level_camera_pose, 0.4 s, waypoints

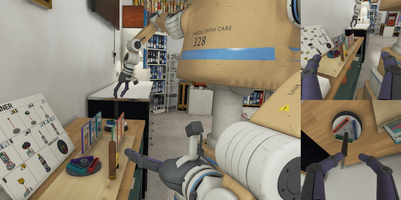R -178 204 1224, -33 92 20, -51 0 -86, 32, tips 0 -25 146, 0 24 147. L 34 183 419, -29 7 95, 96 -1 29, 126, tips 0 75 146, 0 -74 147. Base. Camera 1223, 1 18 98, 100 -3 0
R455551556467592520449500414032t500500500i500500500 L508546355471507595596499529126t500500500i500500500 B500500500

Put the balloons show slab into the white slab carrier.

R459553545473596494520499402033 B501500500
